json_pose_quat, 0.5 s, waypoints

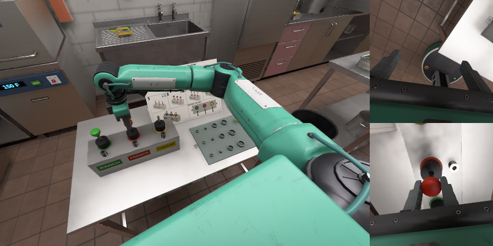R 583 -12 200, 0 0 -100, -100 8 0, 32. L 449 393 276, 0 0 -100, 26 -97 0, 110. Base. Head -27 48. Camera 125 -34 648, 59 -30 -75, -46 -89 0
{"right": {"position": [0.583, -0.012, 0.200], "rotation": [0.001, 0.677, -0.736, -0.001], "gripper": 0.032}, "left": {"position": [0.449, 0.393, 0.276], "rotation": [0.000, 0.991, 0.130, -0.002], "gripper": 0.110}, "base": [0.000, 0.000, 0.000], "head": [-0.474, 0.843]}

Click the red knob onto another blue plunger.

{"right": {"position": [0.582, -0.012, 0.172], "gripper": 0.023}, "left": {"position": [0.448, 0.393, 0.276]}, "head": [-0.472, 0.843]}
